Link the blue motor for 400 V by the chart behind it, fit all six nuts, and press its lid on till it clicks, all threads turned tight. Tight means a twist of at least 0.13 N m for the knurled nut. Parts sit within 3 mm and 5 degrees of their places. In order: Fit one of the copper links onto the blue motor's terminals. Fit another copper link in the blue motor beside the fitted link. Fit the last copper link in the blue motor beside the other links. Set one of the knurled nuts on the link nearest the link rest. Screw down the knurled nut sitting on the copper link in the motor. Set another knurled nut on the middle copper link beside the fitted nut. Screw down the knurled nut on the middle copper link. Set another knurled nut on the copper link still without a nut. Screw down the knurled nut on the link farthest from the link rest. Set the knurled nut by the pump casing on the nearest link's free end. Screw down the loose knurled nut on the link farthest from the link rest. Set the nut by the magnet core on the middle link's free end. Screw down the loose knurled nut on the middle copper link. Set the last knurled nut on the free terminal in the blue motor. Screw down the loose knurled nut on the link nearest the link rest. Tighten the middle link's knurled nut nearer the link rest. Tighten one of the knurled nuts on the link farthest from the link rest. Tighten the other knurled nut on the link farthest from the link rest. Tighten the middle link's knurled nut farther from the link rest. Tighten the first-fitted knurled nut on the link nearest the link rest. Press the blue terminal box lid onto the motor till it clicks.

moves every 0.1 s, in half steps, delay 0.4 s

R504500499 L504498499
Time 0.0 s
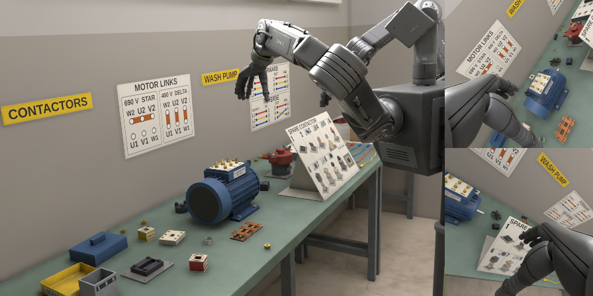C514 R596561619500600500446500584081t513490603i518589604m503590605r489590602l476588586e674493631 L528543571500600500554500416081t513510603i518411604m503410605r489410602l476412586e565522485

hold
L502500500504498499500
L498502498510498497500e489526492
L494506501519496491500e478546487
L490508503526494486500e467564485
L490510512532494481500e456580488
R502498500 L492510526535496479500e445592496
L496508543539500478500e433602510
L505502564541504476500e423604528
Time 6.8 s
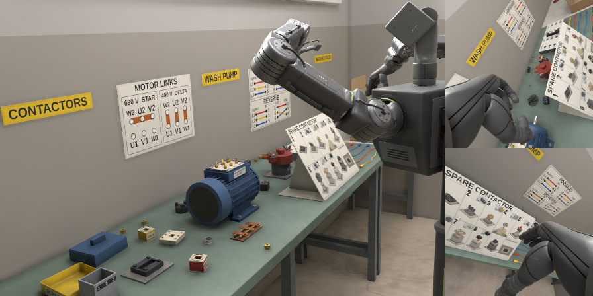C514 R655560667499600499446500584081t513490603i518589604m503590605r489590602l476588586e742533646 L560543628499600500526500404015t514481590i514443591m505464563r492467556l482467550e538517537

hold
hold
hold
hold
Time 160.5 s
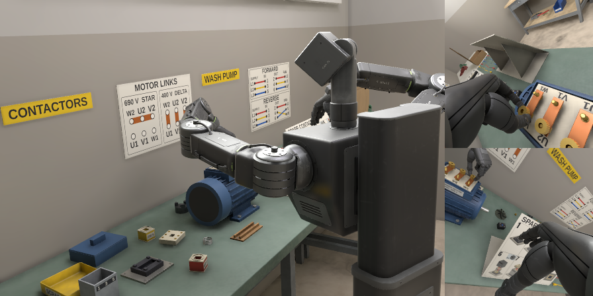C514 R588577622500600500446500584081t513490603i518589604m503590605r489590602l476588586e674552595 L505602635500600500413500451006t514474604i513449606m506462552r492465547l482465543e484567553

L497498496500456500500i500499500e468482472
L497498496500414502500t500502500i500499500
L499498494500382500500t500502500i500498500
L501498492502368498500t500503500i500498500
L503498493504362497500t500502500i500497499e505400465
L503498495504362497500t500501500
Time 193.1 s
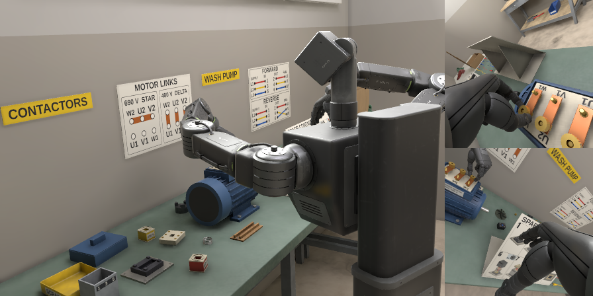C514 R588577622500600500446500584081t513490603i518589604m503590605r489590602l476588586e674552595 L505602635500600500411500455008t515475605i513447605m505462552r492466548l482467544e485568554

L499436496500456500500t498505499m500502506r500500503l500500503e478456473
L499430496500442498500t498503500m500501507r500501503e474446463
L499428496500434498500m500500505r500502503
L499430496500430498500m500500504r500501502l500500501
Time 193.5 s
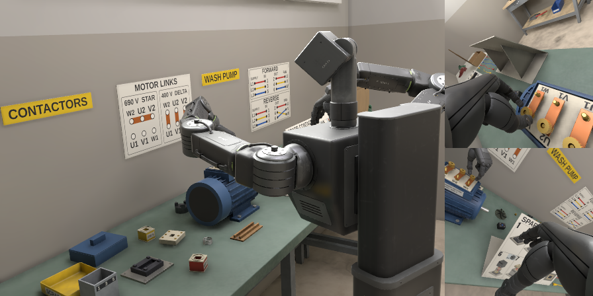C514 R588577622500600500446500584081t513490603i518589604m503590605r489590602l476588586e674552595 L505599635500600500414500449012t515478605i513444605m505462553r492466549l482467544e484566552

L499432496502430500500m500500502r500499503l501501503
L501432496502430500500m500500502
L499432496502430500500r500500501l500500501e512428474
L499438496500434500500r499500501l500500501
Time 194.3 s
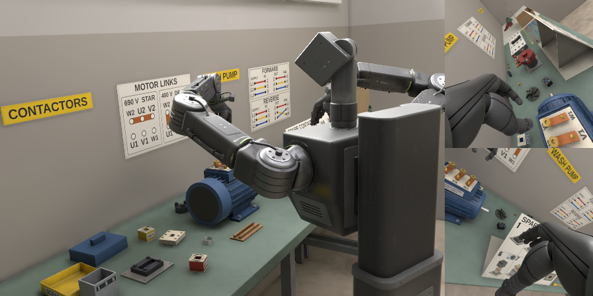C514 R588577621500600500446500584081t513490603i518589604m503590605r489590602l476588586e674552595 L505576635500600500475500403016t513481605i513441605m506464562r492467555l482467550e481545541

hold
L499498496500500500500
hold
hold
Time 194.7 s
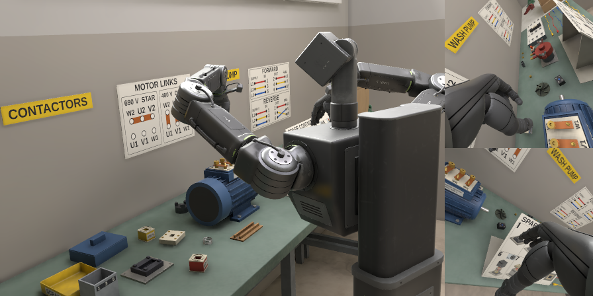C514 R588577622500600500446500584081t513490603i518589604m503590605r489590602l476588586e674552595 L505572635500600500488500401016t513481605i513441605m506464562r491466555l482468550e483541540

hold
B501496500
B504490500
B508482501
B511475500
B513467500
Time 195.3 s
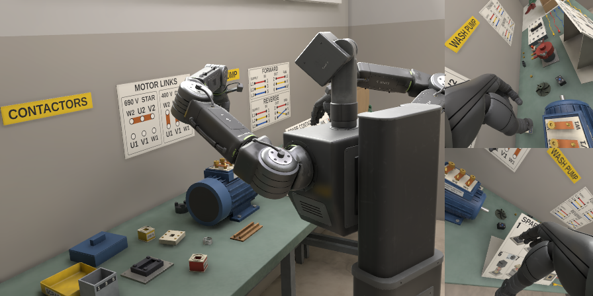C514 R588577622500600500446500584081t513490603i518589604m503590605r489590602l476588586e674552595 L505572635500600500488500401016t513481605i513441605m506464562r491466555l482468550e483540541

B516461500
L504498497 B519455501
B521450501
B522445501
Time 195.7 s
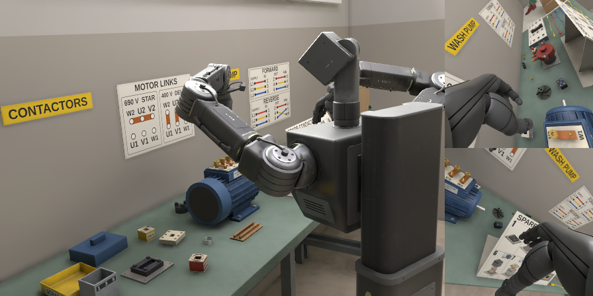C514 R594577631500600500446500584081t513490603i518589604m503590605r489590602l476588586e680552604 L511572644500600500488500401016t513481605i513441605m506464562r491466555l482468550e489541550

B524441500
B526438500
B527435500
B527434501
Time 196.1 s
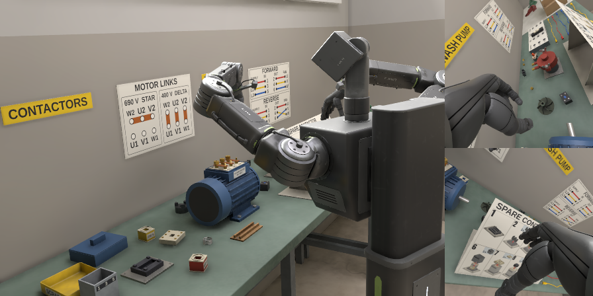C514 R605577646500600500446500584081t513490603i518589604m503590605r489590602l476588586e693552623 L522572660500600500488500401016t513481605i513441605m506464562r491466555l482468550e502541568

B528433501
B528433501
B527433500
B526436500
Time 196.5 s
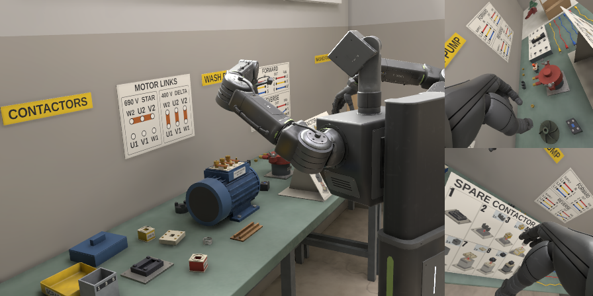C514 R624577674500600500446500584081t513490603i518589604m503590605r489590602l476588586e710552648 L541572687500600500488500401016t513481605i513441605m506464562r491466555l482468550e519541592

B526438500
B524442501
B522446501
B520451501
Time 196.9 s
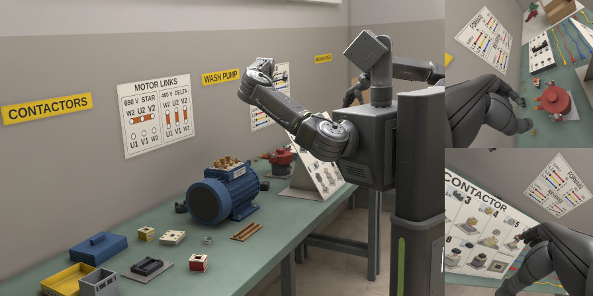C514 R639577696500600500446500584081t513490603i518589604m503590605r489590602l476588586e727552673 L556572709500600500488500401016t513481605i513441605m506464562r491466555l482468550e536541617

B518456500
B516462500
B513469500
B510476500
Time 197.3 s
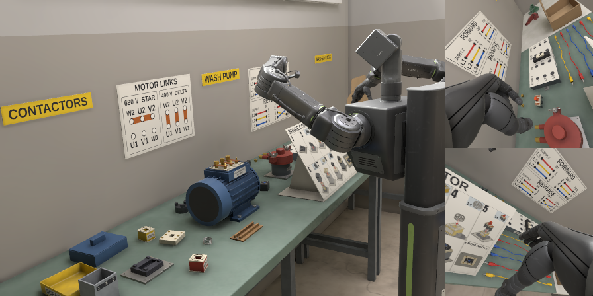C514 R654577718500600500446500584081t513490603i518589604m503590605r489590602l476588586e741552694 L571572731500600500489500401016t513481605i513441605m506464562r491466555l482468550e551540638

B507483500
B504491500
hold
hold
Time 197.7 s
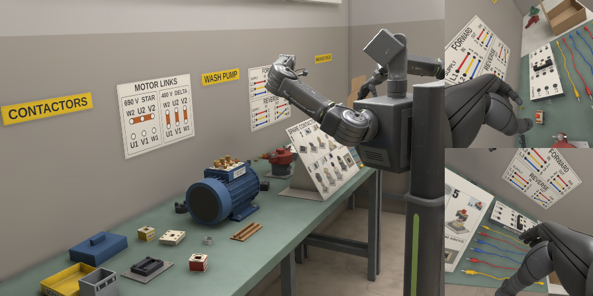C514 R664577733500600500446500584081t513490603i518589604m503590605r489590602l476588586e750552706 L581573746500600500489500401016t513481605i513441605m506464562r491466555l482468550e559540650

L482512489t500501500i500498500
L463530485500498500500t500502500i500497500
L434554477500496500500
L412570467500494500500
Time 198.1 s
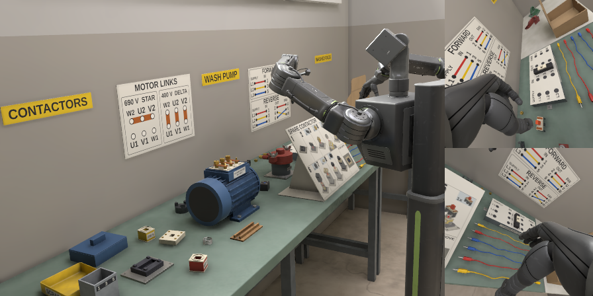C514 R665577734500600500445500584081t513490603i518589604m503590605r489590602l476588586e751552708 L582572747500600500489500401016t513481605i513441605m506464562r491466555l482468550e560540652

L395580459500492500500e441540454
L390584456500492500500e444542452
L388586456500492500500e449544453
L391586458500494500500e451552457
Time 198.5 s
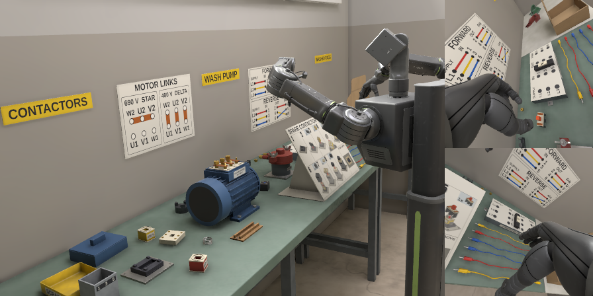C514 R665577734500600500445500584081t513490603i518589604m503590605r489590602l476588586e751552708 L575578745500600500490500401019t513482605i513438605m506464562r491466555l482468550e554544648

L391586458500494500500e455554458
L389588458500494500500e462552461
L389588458500492500500
L391588458500492500500
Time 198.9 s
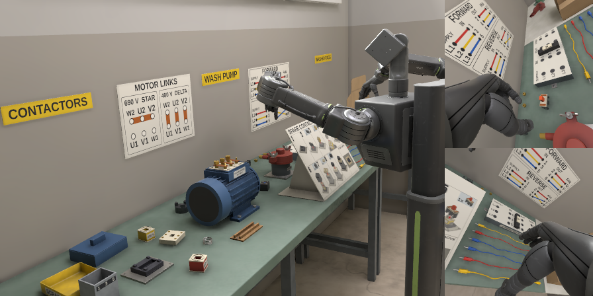C514 R665577734500600500445500584081t513490603i518589604m503590605r489590602l476588586e751552708 L557592739500600500494500400019t513483605i513438605m506464562r491466555l482468550e545551640

L393590459500492502500
L399596460500492502500
L414606466
L431614474500494500500e493560497
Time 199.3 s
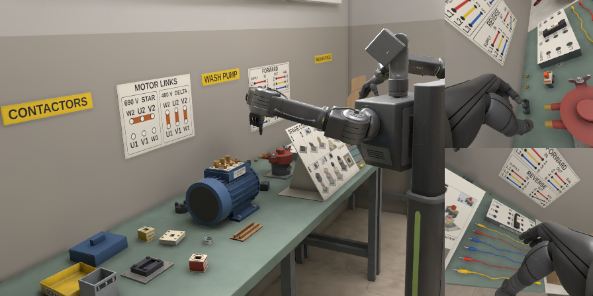C514 R665577734500600500445500584081t513490603i518589604m503590605r489590602l476588586e752552708 L539606732500600500498500400019t513483605i513438605m506464562r491466555l482468550e539560634

L457608482500494500500
L478590489
L493556495
L499528496500498502500
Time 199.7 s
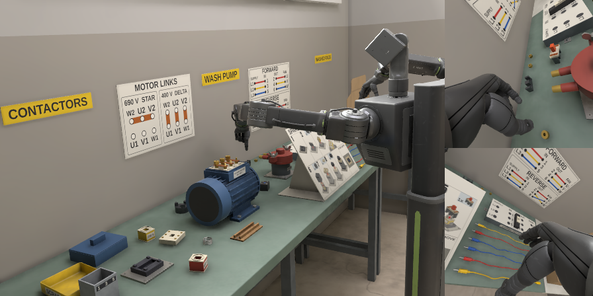C514 R665577734500600500445500584081t513490603i518589604m503590605r489590602l476588586e751552708 L523623727500600500502500400020t513483605i513438605m506464562r491466555l482468550e536570631

hold
hold
hold
hold
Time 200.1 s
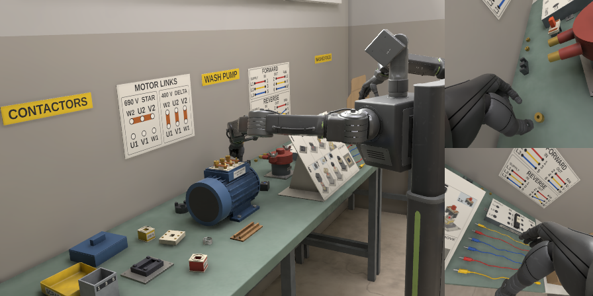C514 R665577734500600500446500584081t513490603i518589604m503590605r489590602l476588586e751552708 L519637725500600500504500400020t513483605i513438605m506464562r491466555l482468550e536576632

hold
L502498500
L502496502
hold
L502498500
hold
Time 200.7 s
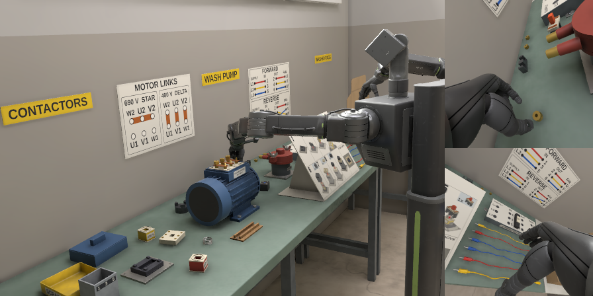C514 R665577734500600500445500584081t513490603i518589604m503590605r489590602l476588586e751552708 L519637725500600500505500400020t513483605i513438605m506464562r491466555l482468550e536576632

hold
L502514498
L502530498
L504546497
L504552497
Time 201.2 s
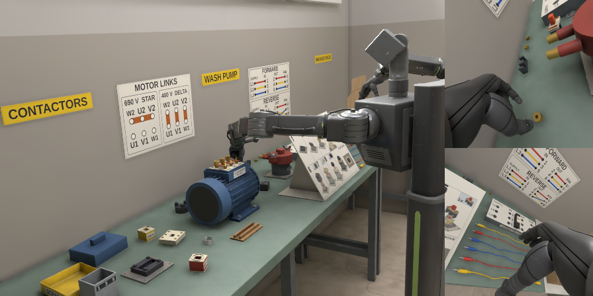C514 R665577734500600500446500584081t513490603i518589604m503590605r489590602l476588586e751552708 L519637726500600500505500400020t513483605i513438605m506464562r491466555l482468550e536576632

L504550497
L502540498
hold
L502510498
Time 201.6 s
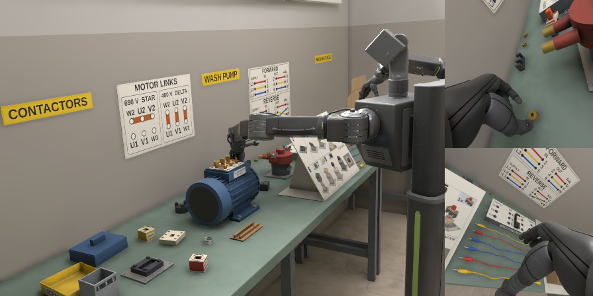C514 R665577734500600500445500584081t513490603i518589604m503590605r489590602l476588586e751552708 L519644725500600500505500400020t513483605i513438605m506464562r491466555l482468550e537579633

hold
hold
hold
Lt500493500i500505500
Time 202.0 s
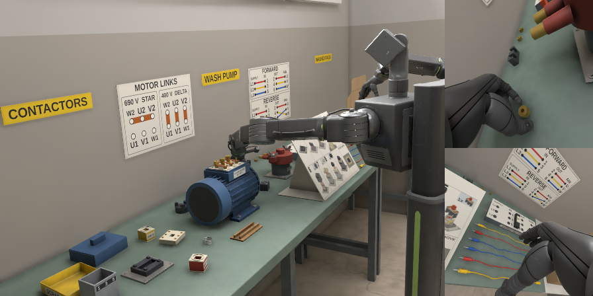C514 R665577734500600500446500584081t513490603i518589604m503590605r489590602l476588586e751552708 L519649725500600500505500400020t513483605i513438605m506464562r491466555l482468550e537582633

hold
Lt500493500i500505500
Lt500495500i500505500
Lt500495500i500505500
Lt499494500i500505500
Lt500498499i500502499
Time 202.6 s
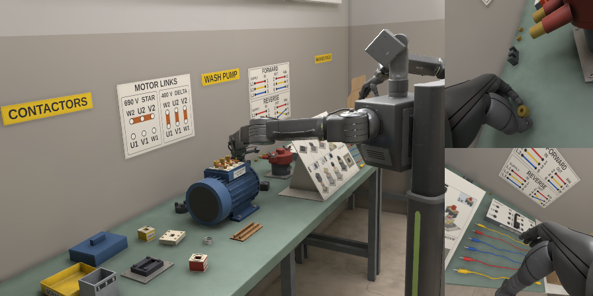C514 R665577734500600500446500584081t513490603i518589604m503590605r489590602l476588586e751552708 L519649725500600500505500400011t513476605i513443605m506464562r491466555l482468550e537582633

Lt500494498i500506498m500500499r500500499l500500499
Lt501490496i501511496m500500497r500500498l500500498
Lt501487495i502513496r500500497l501500498
L500486498500494500500m500500497l501499498
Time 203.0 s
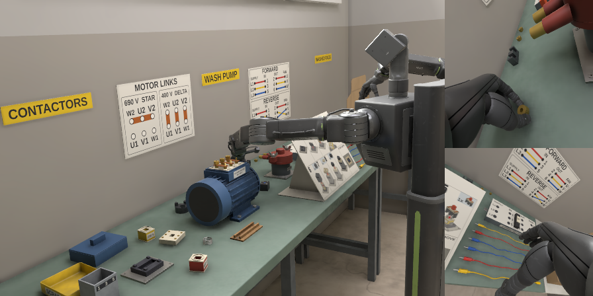C514 R665577734500600500445500584081t513490603i518589604m503590605r489590602l476588586e751552708 L519649725500600500505500400006t513473605i513445606m506464562r491466555l482468550e537582633

L500464498500482500500t501492498i502508498m500500497r500500498l501499498e498462498
L502442498500464500500t501496499i501505499r500500498e500432498
L502426498500442500500m500500497r500500498l500500498e504412501
L502420498500426500500t500494498i500507498r500499498l500500498e509416503
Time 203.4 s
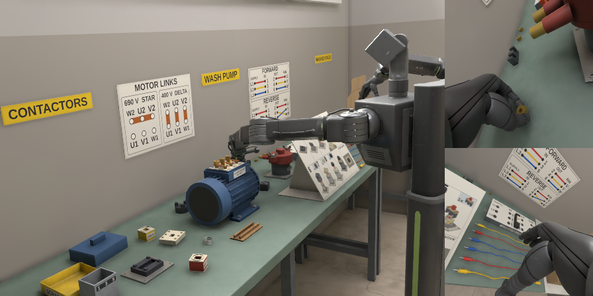C514 R665577734500600500445500584081t513490603i518589604m503590605r489590602l476588586e751552708 L519649725500600500505500400004t513472604i513447605m506464560r491467553l482467548e537582633

L502418500500416500500t500492498i500508498m500500498r500499498e511434508
L500418500500412500500t500491497i501509497m500499498r500499498l500499498e516444516
L500418500502410500500t501489497i502510497r500499498e522446525
L500418500502410500500t502488496i502512496m500499498
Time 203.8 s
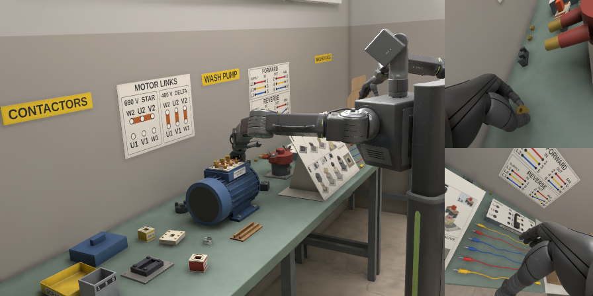C514 R665577734500600500446500584081t513490603i518589604m503590605r489590602l476588586e751552708 L519638725500600500531500405005t513473604i513447605m506463556r491466551l482467546e537570633

L500416498500410500500r500499499l500499499
L502416498500410500500r500499499
L502418498500412500500e547458560
L504426497500420500500e552460561
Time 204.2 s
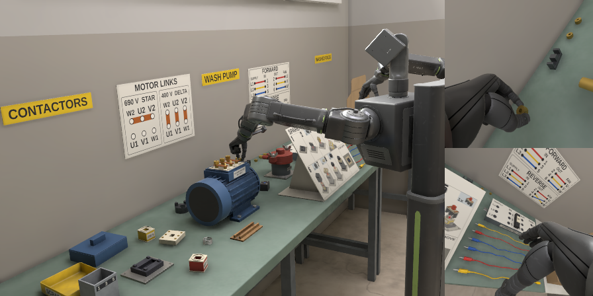C514 R665577734500600500446500584081t513490603i518589604m503590605r489590602l476588586e751552708 L519625726500600500573500431005t513472604i513447605m506462554r492465548l482466544e540560636

L504438497498432500500e549472555
L504456497498452500500
L504476497498472500500
L502490498500488500500t500490497i501510497r500499499
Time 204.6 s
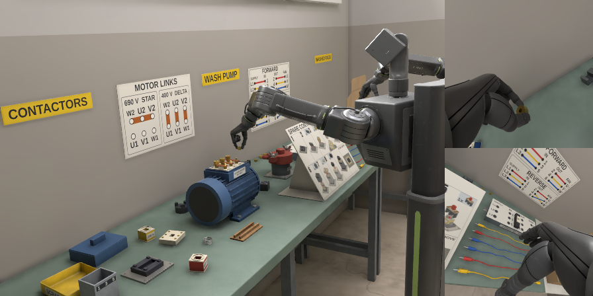C514 R665577734500600500446500584081t513490603i518589604m503590605r489590602l476588586e751552708 L519612726500600501597500474005t513472604i513447605m506462553r492464548l482465543e546553644

Lt500494499i501506499
Lt500496499i501505499m500500501r500500501
Ll501501501
L502498498m500501502r500501502
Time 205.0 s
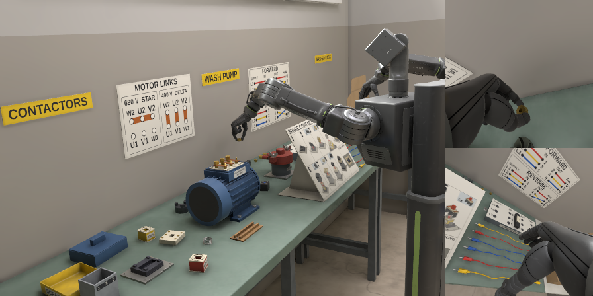C514 R665577734500600500445500584081t513490603i518589604m503590605r489590602l476588586e751552708 L519607726500600500600500495005t513472604i513447605m506462553r492464547l482465543e551551648

Ll500501502
B499501500
B497508499
B492517498
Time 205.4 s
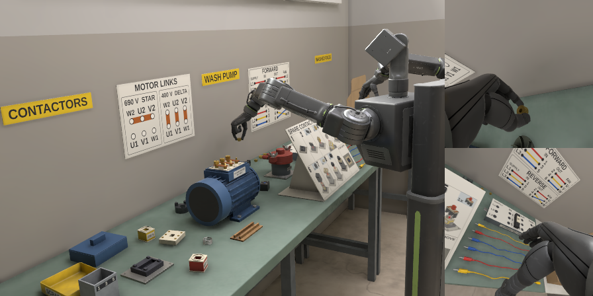C514 R665577734500600500446500584081t513490603i518589604m503590605r489590602l476588586e751552708 L519607726500600500600500495006t513473604i513447605m506462554r492464548l482466544e551551649

B488527497
B484535497
B481543496
B478549495
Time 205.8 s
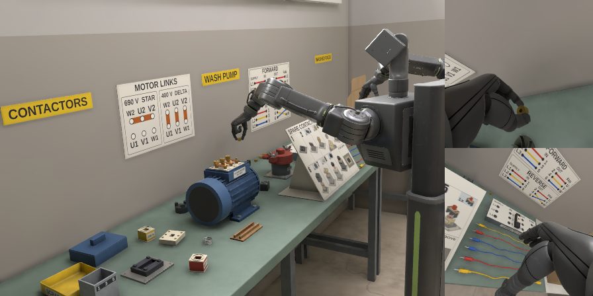C514 R663577731500600499446500584081t513490603i518589604m503590605r489590602l476588586e750552705 L518607723499600500600501495005t513473604i513447605m506463555r492465549l482466545e549551646

B475555494
B473559494
B472562494
B472563494
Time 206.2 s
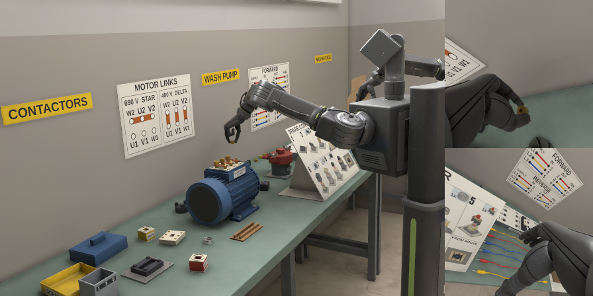C514 R653577712500600500447500585081t513490603i518589604m503590605r489590602l476588586e740552688 L507606706500600500600500494005t513473604i513447605m506463555r492465549l482466545e539551631

B472563494
B472562494
B473559494
B475555494
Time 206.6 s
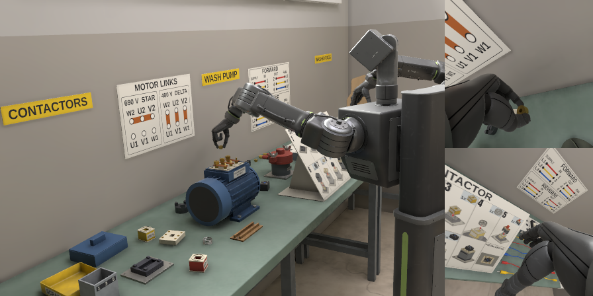C514 R641577691500600500448500586081t513490603i518589604m503590605r489590602l476588586e726552663 L495606687500600500600500492005t513473604i513447605m506463555r492465549l482466545e524551609

B478550495
B480544496
B484536496
B487528497
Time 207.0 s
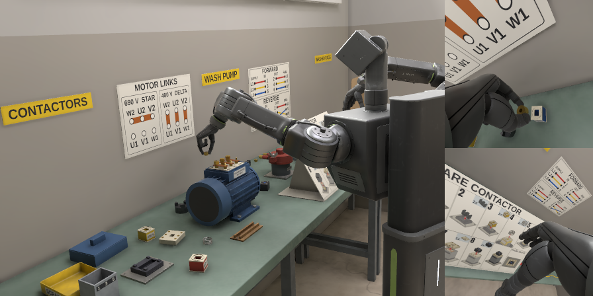C514 R627576668500600500450500587081t513490603i518589604m503590605r489590602l476588586e712552638 L481606667500600500600500490005t513473604i513447605m506463555r492465549l482466545e509551589

B492519498
B496509499
hold
hold
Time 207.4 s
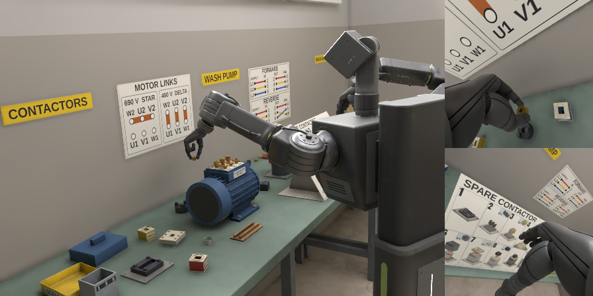C514 R617576652500600500451500587081t513490603i518589604m503590605r489590602l476588586e702552623 L471607653500600500599500489005t513473604i513447605m506463555r492465549l482466545e499551576

hold
hold
hold
hold
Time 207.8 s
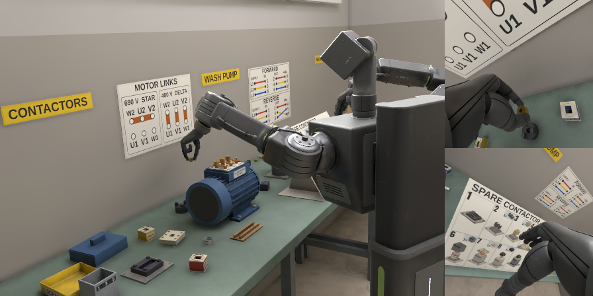C514 R617577652500600500451500587081t513490603i518589604m503590605r489590602l476588586e701552621 L471607653500600500599500489005t513473604i513447605m506463555r492465549l482466545e497551574

hold
hold
L500478498500506500500e506486497
L501454496500510500500e509470491
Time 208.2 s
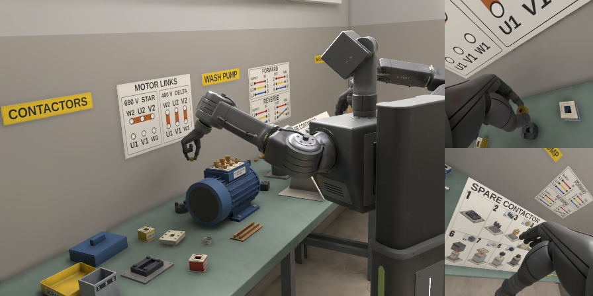C514 R617577652500600500451500587081t513490603i518589604m503590605r489590602l476588586e701552621 L471606652500600500599500489005t513473604i513447605m506463555r492465549l482466545e497551574

L511422490500518500500e507452477
L528406482500524500500e503444463
L554412468500530500500e500434447
L578434454500532500500e501430437
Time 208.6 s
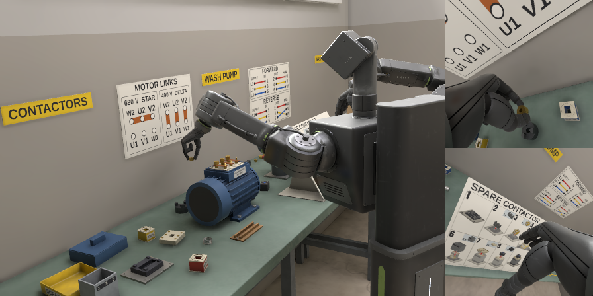C514 R617577652500600500451500587081t513490603i518589604m503590605r489590602l476588586e701552620 L471604653500600500599500487005t513473604i513447605m506463555r492465549l482466545e498549573

L597464443500532500500t501494498i501507498e498438436
L608490437500532500500t501492498i501508497l501500499e495454438
L612506437500532498500t501491498i501509497m500499499r500500499l501499499e494466444
L614514435498532498500t501490497i501510497r500499498l500499498
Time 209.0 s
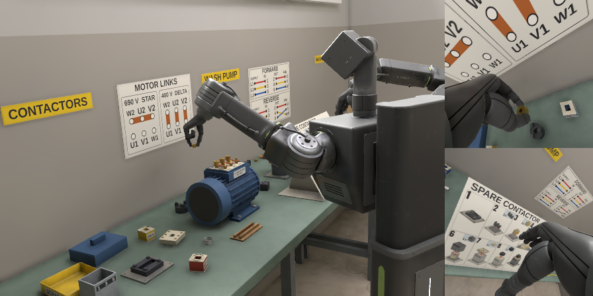C514 R617577652500600500451500587081t513490603i518589604m503590605r489590602l476588586e701552620 L480589648499600501595501470005t513473604i513447605m506463555r492465549l482466545e498539565

L612520435498532498500t501488497i501511497m500499498
L608526437498530498500t502488496
L586534451500526498500t501488496i502512496
L559538465500518498500
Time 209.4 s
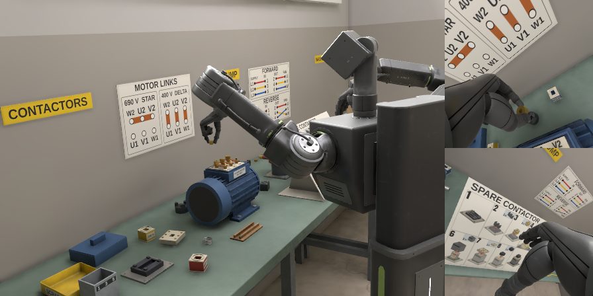C514 R617577652500600500451500587081t513490603i518589604m503590605r489590602l476588586e701552621 L498590638499600501588501453005t513472604i513447605m506462554r492464548l482465544e497532555

L532530481500512498500
L513518490t501490497i502510497
Lt500494498i501506498
Lt500495499i500505499m500500501r500501501l501500501
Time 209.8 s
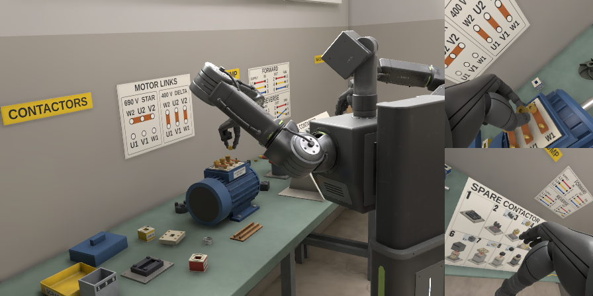C514 R617577652500600500451500587081t513490603i518589604m503590605r489590602l476588586e701552621 L511595631499600501581501442005t514472604i513448605m506462553r492464547l481465543e496530551

Lm500501502
Lr500501502
Li501506498l500501501
hold
